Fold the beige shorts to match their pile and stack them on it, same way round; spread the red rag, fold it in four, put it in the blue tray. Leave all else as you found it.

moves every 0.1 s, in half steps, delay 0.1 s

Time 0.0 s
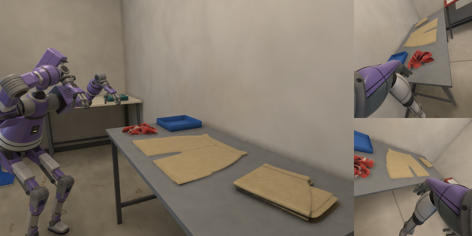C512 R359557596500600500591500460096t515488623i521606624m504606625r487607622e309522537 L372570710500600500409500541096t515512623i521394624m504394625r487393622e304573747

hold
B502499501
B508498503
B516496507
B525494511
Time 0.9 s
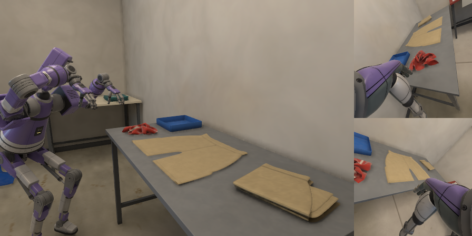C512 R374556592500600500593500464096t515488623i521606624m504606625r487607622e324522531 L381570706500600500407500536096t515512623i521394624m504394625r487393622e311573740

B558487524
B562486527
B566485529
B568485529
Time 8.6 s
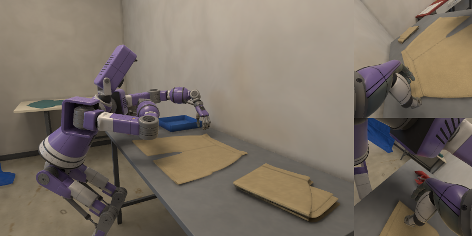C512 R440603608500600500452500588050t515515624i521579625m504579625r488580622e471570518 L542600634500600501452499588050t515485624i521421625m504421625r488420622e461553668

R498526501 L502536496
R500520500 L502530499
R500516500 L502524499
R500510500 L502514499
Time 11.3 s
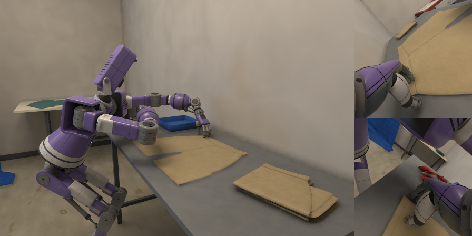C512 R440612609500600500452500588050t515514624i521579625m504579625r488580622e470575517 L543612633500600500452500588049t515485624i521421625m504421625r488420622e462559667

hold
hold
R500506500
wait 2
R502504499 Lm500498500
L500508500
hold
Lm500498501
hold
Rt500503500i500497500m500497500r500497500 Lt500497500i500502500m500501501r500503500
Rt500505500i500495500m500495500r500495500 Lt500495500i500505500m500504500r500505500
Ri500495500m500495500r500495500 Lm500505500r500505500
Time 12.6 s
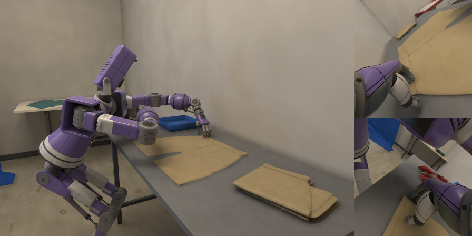C512 R440612609500600500452500588050t515514624i521579625m504579625r488580622e470575518 L543612632500600500452500588049t515485624i521421625m504421625r488420622e462559667

Rt500505500i500495500m500495500r500495500 L499506503t500496500i500505500m500505500r500505500
Ri500495500m500495500r500495500 Lt500496500i500505500m500504500r500505500
Rt500505500i500495500m500495500r500495500 Lt500496500i500505500m500504500r500505500
Ri500495500m500495500r500495500 Lt500496500i500505500m500504500r500505500
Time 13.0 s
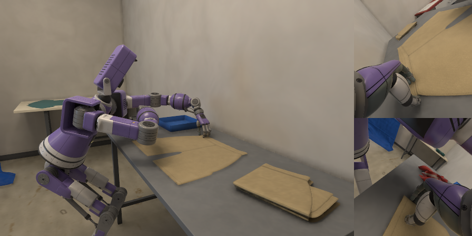C512 R440612608500600500452501588041t515517624i521572625m504572625r488573622e470575517 L543612632500600500452500588039t515480624i521426625m504426625r488427622e462559667

Rt500505500i500495500m500495500r500495500 Lt500496500i500505500m500504500r500505500
Rt500505500i500495500m500495500r500495500 Lt500496500i500505500m500504500r500505500
Rt501506500i500495500m500495500r500495500 Lt499496500i500505500m500504500r500505500
Rt501506500i500495500m500495500r500495500 L499508503t499496500i500506500m500504500r500505500
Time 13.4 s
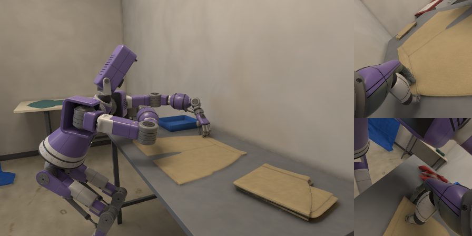C512 R440612608500600500452501588032t514519624i521566625m504566625r488567622e470575517 L543612632500600500452500588031t516475624i521430626m504430625r488433622e462559667

Rt501506500i500495500m500495500r500495500 Lt500495500i500506500m500504500r500505500
Rt500507500i500494500m500495500r500495500 Lt500495500i500506500m500504501r500505500
Rt500507500i500494500m500495500r500495500 Lt500495500i500507500m500504501r500505500
Rt500508500i500494500m500495500r500495500 Lt500495500i500507499m500505500r500505500
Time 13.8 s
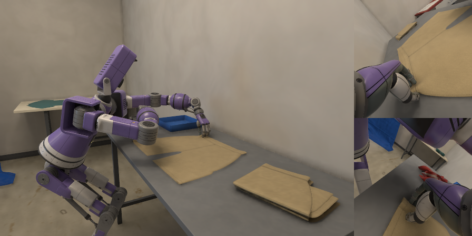C512 R440612608500600500452501588023t515522625i521560626m504560625r488561622e470575517 L543612632500600500452500588022t515471625i521434626m504434625r488439622e462559667

Rt501508500i500494500m500495500r500494500 L500508504t500495500i500508500m500506500r500505500
Rt501509500i500494500m500494500r500494500 Lt499494500i500508500m500506500r500506500
R500504500t501507499i500493499m500494499r500494500 Lt499494500m500505500r500506500
Rt501504499i500493498m500494499r500494500 L499508503t499493500i500509499m500506500r500506500
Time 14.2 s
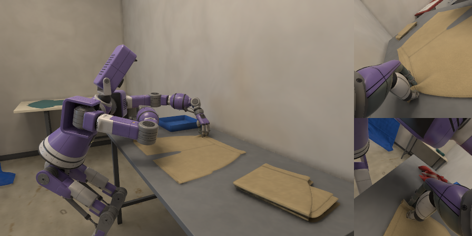C512 R440612608500600500452501588012t514527625i521554626m504555626r488554622e470575517 L543612632500600500452500588011t516466625i521440627m504440626r488445622e462559667

Rm500493499r500494500 L499508503t500492499i500504498m500506499r500506500
Rt502511498i500496499m500498499 Lt500496498m500506499
Rt504527491i499489495m501495496 Lt500496498m500507499
Rt506541482i497481490m501492494 Lr500502499
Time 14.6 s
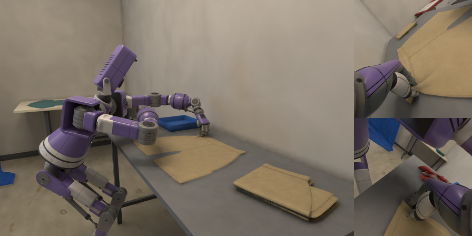C512 R440612608500600500452500588004t514529625i521547625m504549626r487547622e470575517 L543612632500600500452500588005t515465626i521444626m504445626r487451622e462559667

R498506501t507543478i496478488m501489494 L499506503t500487497i500505499m500502499r500499499
Lt502471489i499513495m501505496
Rm501488494 Lt504459479i498521490m501509494
Rt507543477i496477487m501486493 Lt505456475i498523488m501512493
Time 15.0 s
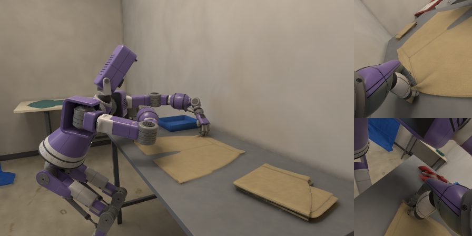C512 R440612608500600500452500588000t514533625i521547624m504550625r488547622e470575517 L543612632500600500452500588002t516463625i521445626m504447625r487452621e462559667

R501504502
Rt507544477 Lt505458476
R500506500
Rm502487493 Lt505458476i498524488r500501500
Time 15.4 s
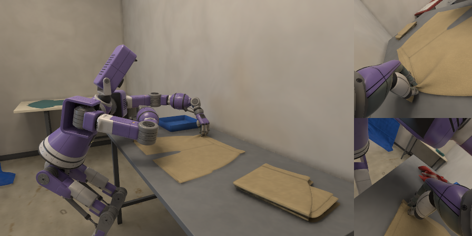C512 R440612609500600500452500588000t514535624i521547625m504549625r488547622e470575517 L543612633500600500452500588001t516461625i521445626m505447625r487451621e462559668

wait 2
Lm500513494
R500504500
hold
Lt505457476i498525488
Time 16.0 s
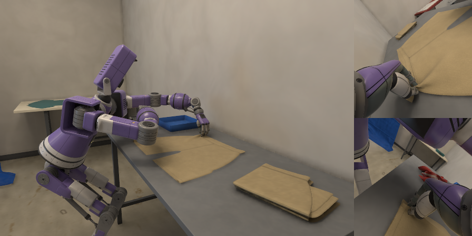C512 R440612609500600500452500588000t514535624i521547625m503548625r488547622e470575517 L543612633500600500452500588000t516461625i521445626m503447625r487452621e462558667

R500506500 L501506502r500501500
Lt505457475
hold
Lt506457475i499526487
L503506501
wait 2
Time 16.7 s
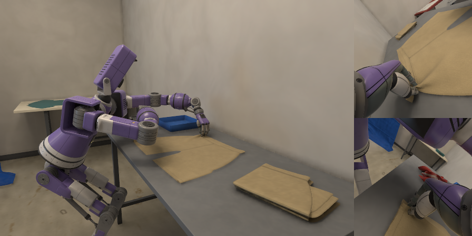C512 R440612609500600500452500588000t514535624i521547625m503548625r488547622e470575517 L543612632500600500452500588000t516461625i521444626m502448625r487453621e462558667

R500504500
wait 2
R504496495 L502502499
R506484491501500502500 L503498498501500497500
R507476489 L504494495
R507472489503500501500t507543477 L504488495501498497500
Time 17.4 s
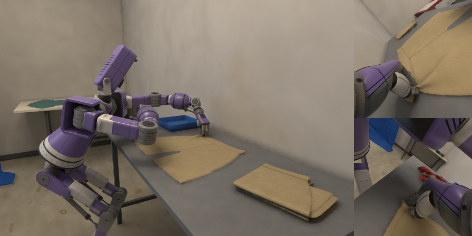C512 R441610607500600500452499588000t514535624i522547625m503548625r488547622e470575516 L543611632501600501452500588000t516461625i521444626m502448625r487453621e462558667

R509470488 L503484493m503513493
R509468488501498502500 L503484493502500496500
R509466488501498502500 L503486493t505457475
R510466486501500502500 L503486493501500497500
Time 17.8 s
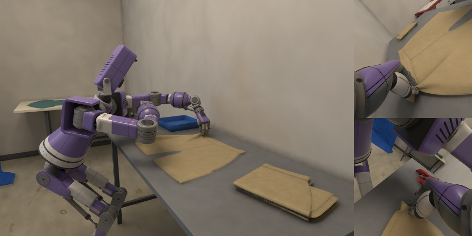C512 R443604605499600502451498587000t514535624i522547625m503548625r488547622e470572514 L544608631503600502452500588000t516461625i521444626m505448625r487453621e462557668

R510468486503500501500 L503486493501500497500
R509468488 L503484493
R509470488501500502500 L503486493501500497500
R510470489 L503486493
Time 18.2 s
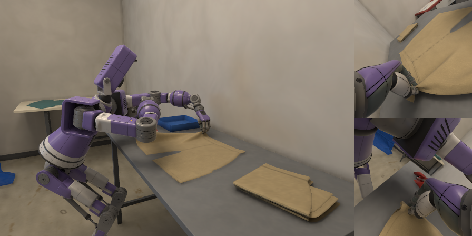C512 R445597602499600503451496587000t514535624i522547625m503548625r488547622e470569511 L544605629504600502452500587000t517461625i521444626m505448625r487453621e462555667

R508474490502500503500 L501488494502500496500
R506476491 L501488494
R503486493
hold
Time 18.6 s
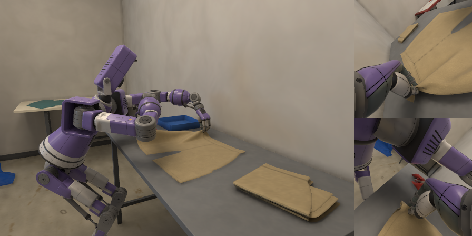C512 R446591600497600504451495587000t514535624i522548625m503548625r488547622e470568509 L545603628506600503452500588000t517461625i521444626m505447625r487453621e462554668

hold
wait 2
R504488495 L501496497502498499500
R509474488503500501500 L502494496
R513464483 L502490496502498496500
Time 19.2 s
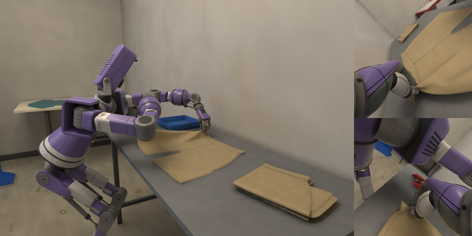C512 R446591600497600504451495587000t514535624i522548625m503548625r488547622e470567508 L545603628506600503452500587000t517461625i521444626m505447625r487453621e462553668

R513464480504500502500e496482479 L502490496502498496500
R513462480504500502500 L502488496502498496500
R515462479504502502500 L501488494502498496500
R519460477504502502500 L501488494501496494500
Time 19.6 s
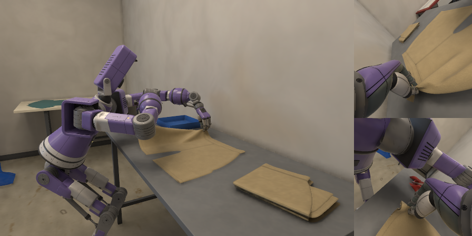C512 R449583596496600507451492587000t514535624i522548625m503548625r488547622e469564504 L545601627509599505450500587000t516461625i521444626m505447625r487453621e462552668

R519460474504500502500 L501488494501496494500
R518460472 L503488493502498496500
R518464472503500501500 L503488493504498495500
R520464471504500502500 L503488493504498495500
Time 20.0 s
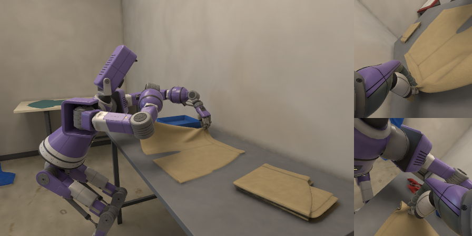C512 R453575591495599510452489587000t514535624i522548625m503548625r488547622e468561500 L546598626512599507448500586000t516461625i521444626m505447625r487453621e461550669

R522464470504500502500 L501486494502496496500
R522466470504500502500 L500488493502496496500
R520468468504500502500 L501488494504498495500
R520468468505500504500 L501488494504498495500
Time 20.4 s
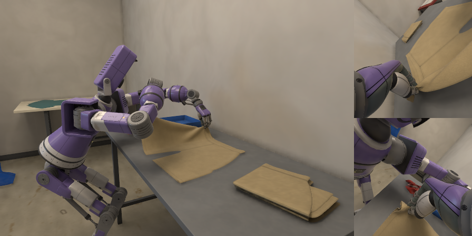C512 R456568585493599512452486587000t514535624i522548625m503548625r488547622e466560496 L546596625514599509446500584000t516461625i521444626m505447625r487453621e460548669

R520470468504500502500 L503488493501498494500
R520474468504500502500e490490480 L501490494501498494500
R520474468504500502500 L502490496502498496500
R519478470504500502500 L502490496502498496500
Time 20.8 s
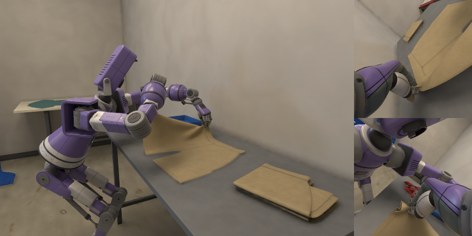C512 R461561578491598516452482586000t514536624i522548625m503548625r488547622e464559492 L547593624518598512445500584000t516460625i521444626m505447625r487453621e460546669

R517480475 L502492496
R509488485 L501496497502498499500
R502494496500500500500 L500498500
R500500500
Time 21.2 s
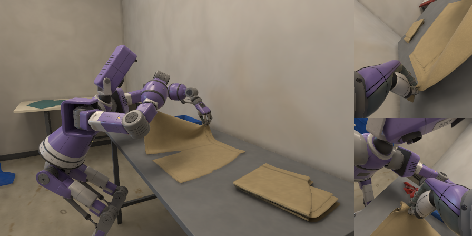C512 R465557573490598518453479586000t514536624i522548625m503548625r488547622e463558490 L547591623520597513444500583000t516460625i521444626m505447625r487453621e460545669

hold
hold
hold
B501498500
B504493500
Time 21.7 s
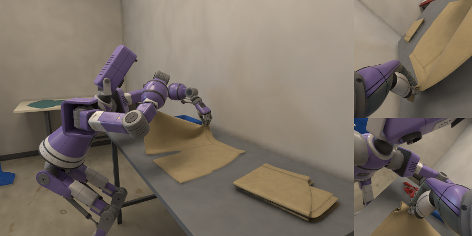C512 R465557573490598518453479586000t514536624i522548625m503548625r488547622e463558490 L547591623520597514444500583000t516460625i521444626m505447625r487453621e460545669

B508487500
B511482500
B514477500
B517473500
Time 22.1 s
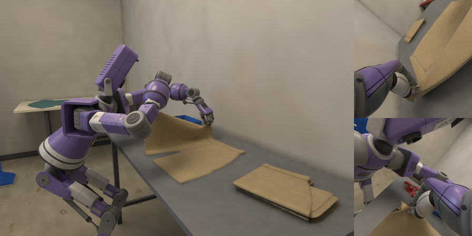C512 R468557567490598518453480586000t514536624i522548625m503548625r488547622e466558485 L551591617520597514444500583000t516460625i521444626m505447625r487453621e462545664

B520469499
B522466499
B523463500
B523462500
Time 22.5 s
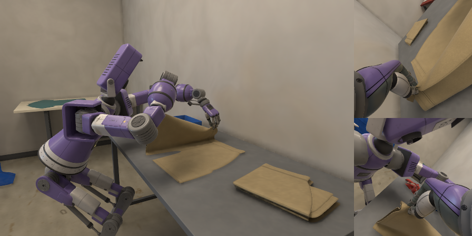C512 R476557554490598518453480586000t514536624i522548625m503548625r488547622e473558473 L559591604520597514444500583000t516460625i521444626m505447625r487453621e470545651

B523462500
L500500500 B523463499
B523464499
B522466499
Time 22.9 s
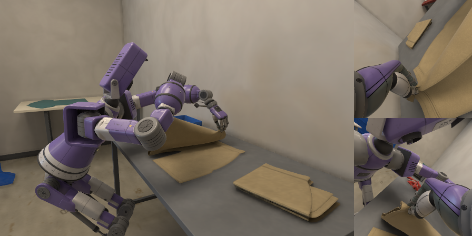C512 R485557537490598518453479586000t514536624i522548625m503548625r488547622e482558456 L568591587520597514444500583000t516460625i521444626m505447625r487453621e479545635

B520468500
B517472500
B515476500
B512481500
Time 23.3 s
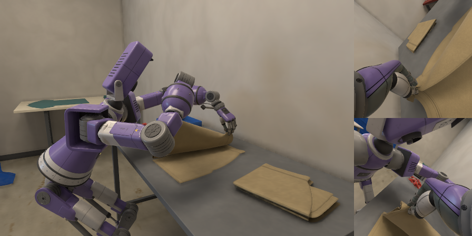C512 R493557524490598518453479586000t514536624i522548625m503548625r488547622e490558442 L576591574520597514444500583000t516460625i521444626m505447625r487453621e487545621

B509486500
B506491500
hold
hold
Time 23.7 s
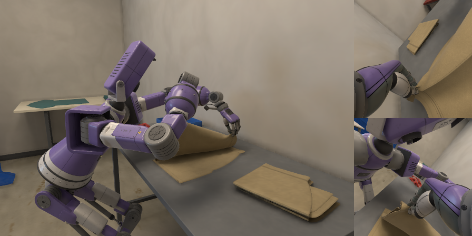C512 R496557518490598518453479586000t514536624i522548625m503548625r488547622e494558436 L579591568520597514444500583000t516460625i521444626m505447625r487453621e491545615

hold
hold
hold
hold
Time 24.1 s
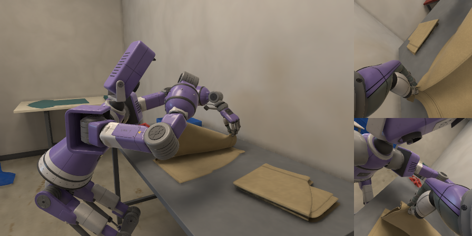C512 R496557519490598518453479586000t514536624i522548625m503548625r488547622e494558436 L579591569520597514444500583000t516460625i521444626m505447625r487453621e491545615

hold
hold
hold
hold
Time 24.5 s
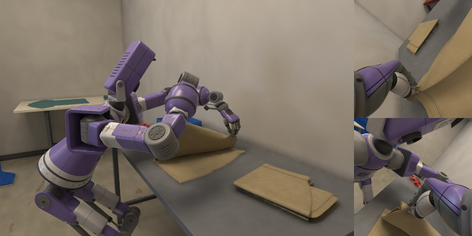C512 R496557519490598518453479586000t514536624i522548625m503548625r488547622e494558436 L579591568520597514444500583000t516460625i521444626m505447625r487453621e491545615

hold
hold
hold
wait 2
R494500506
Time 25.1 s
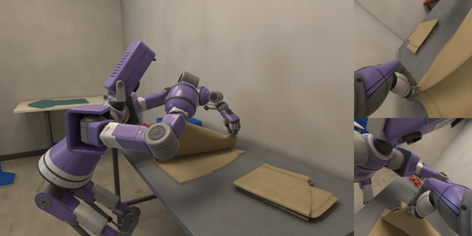C512 R496557519490598518453479586000t514536624i522548625m503549625r488547622e494558436 L579591568520597514444500583000t516460625i521444626m505447625r487453621e491545615

R490500514 L500502500
R487500517501500502500
R486500516 L500504500503500501500
R484502517503500501500 L500504500
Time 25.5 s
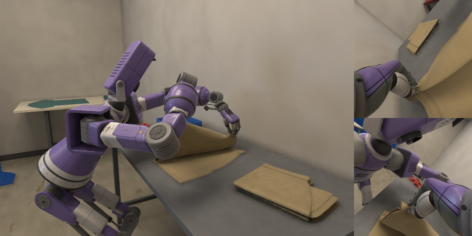C512 R494557521490598518453479586000t514536624i522548625m503549625r488547622e495558437 L579592568520597514444500583000t516460625i521444626m505447625r487453621e491545615

R484502517503500501500
R486502516 L501502502
R487502513503498501500 L501504502502500499500
R487502513 L500504500
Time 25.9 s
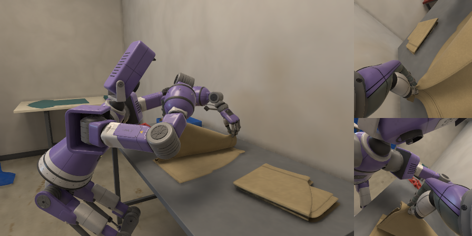C512 R491558524489597519453478585000t514536624i522548625m503549625r488547622e495559438 L579592569519597515444499583000t516460625i521444626m505447625r487453621e492545614

R489504512504500502500 L500504500
R489506509504500502500 L500504500503500501500
R491510508505500504500
R493514504507500503500 L502502499
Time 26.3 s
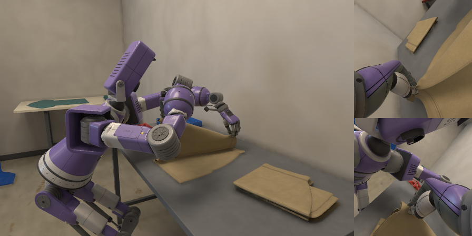C512 R489559527488597522453475584000t513536624i522548625m503549625r488547622e496560439 L579593568519597516444497583000t516460625i521444626m505447625r487453621e492545614

R493516504507500503500 L501504502
R493518504507500503500 L500504500502500499500
R495516503505500504500
R497510499
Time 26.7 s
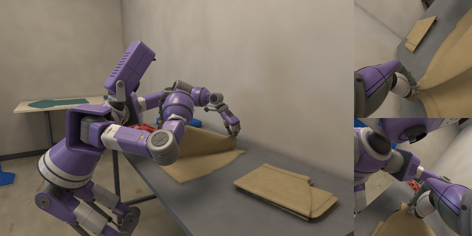C512 R487562528485595526453470583000t513536624i522548625m503549625r488547622e495564438 L579594568520597517444497583000t516460625i521444626m505447625r487453621e492545614

L501500502
hold
R500500500
hold
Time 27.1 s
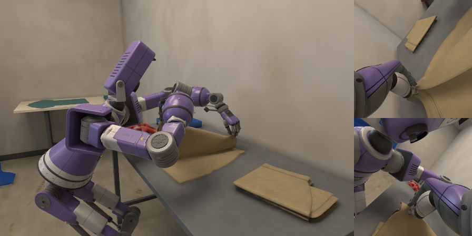C512 R487563528485595527454469583000t513536624i522548625m503549625r488547622e495566438 L579594569520596517444497583000t516460625i521444626m505447625r487453621e492545614

hold
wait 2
R498496504 L498496504501500502500
R495490508 L495488510499500503500
R494486509503500501500 L492482517499500503500
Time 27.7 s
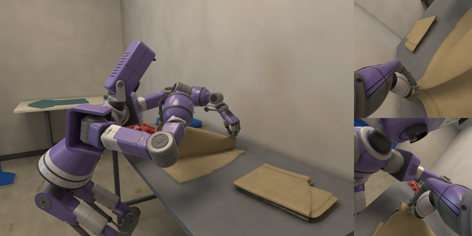C512 R487563529485595527454469583000t513536624i522548625m503549625r488547622e495566438 L579593569519597517444496583000t516460625i521444626m505447625r487453621e492545614

R493484511 L489478521500500504500
R491482512504500502500e503488505 L488476522500502504500
R491480515504500502500 L487476525499502506500
R492482517504500502500 L486476527500500507500
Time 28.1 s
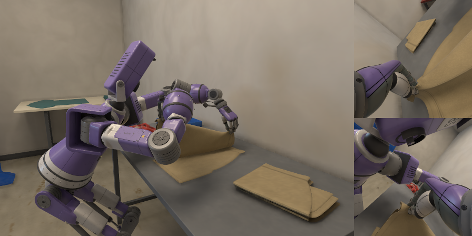C512 R485559531484594529454467582000t513536624i522548625m503549625r488547622e496564440 L576589573516597517445495583000t516460625i521444626m505447625r487453621e490543616

R490482518504500502500 L486476530500500507500
R488482519506500501500 L484476531500502507500
R488482522 L482478535500502507500
R488484522504502502500 L482480535501502506500
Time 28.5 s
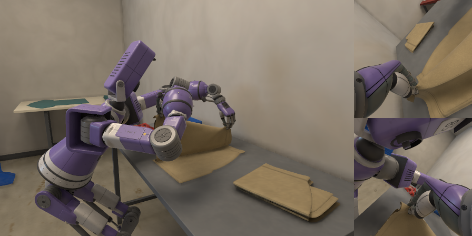C512 R483556535482593532454464581000t513536624i522548625m503549625r488547622e497562442 L573584580512598516446492584000t516460625i521444626m505447625r487453621e488541618

R488484522504500502500 L482482535503500505500
R488486522504500502500 L481484533504500507500
R488488522504500502500 L480488536504502507500
R488490522504500502500 L482488532503502505500
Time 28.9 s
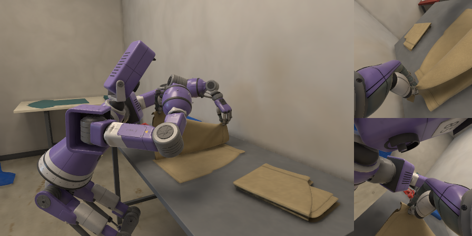C512 R481553540481592534455461581000t513536624i522548625m503549625r488547622e499560446 L568580587507598518447488584000t517460625i521444626m505447625r487453621e485540620

R488490519506500501500 L484488531503500505500
R488492519 L485490528503500505500
R490494518503500501500 L485494526503500505500
R492496514 L488496522503500505500
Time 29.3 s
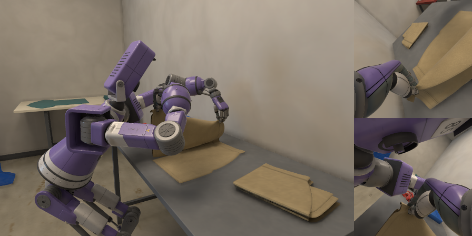C512 R478551544480591536455459579000t513536624i522548625m503549625r488547622e500560449 L565578594504598520448485584000t517460625i521444626m505447625r487453621e483539622

R493496511501500502500 L488496519
L495498510
hold
R500500500
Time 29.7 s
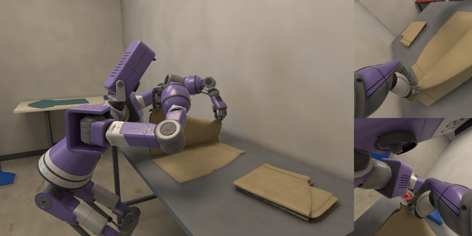C512 R477550546480591537456458579000t513536624i522548625m503549625r488547622e500559451 L563578597503598521448483584000t517460625i521444626m505447625r487453621e482539624

L500500500
hold
hold
hold
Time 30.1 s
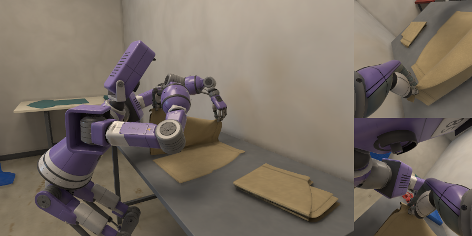C512 R477550546480591537456458579000t513536624i522548625m503549625r488547622e500559451 L563578597502598522448483584000t517460625i521444626m505447625r487453621e482539624

L499500503
hold
hold
hold
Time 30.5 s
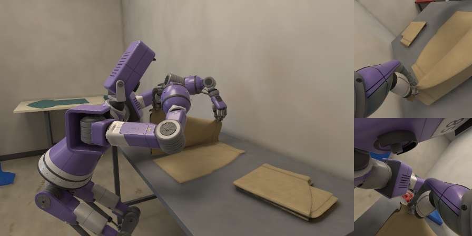C512 R477550546480591537456458579000t513536624i522548625m503549625r488547622e500559451 L563578597502598522448483584000t517460625i521444626m505447625r487453621e482539624

hold
hold
hold
hold
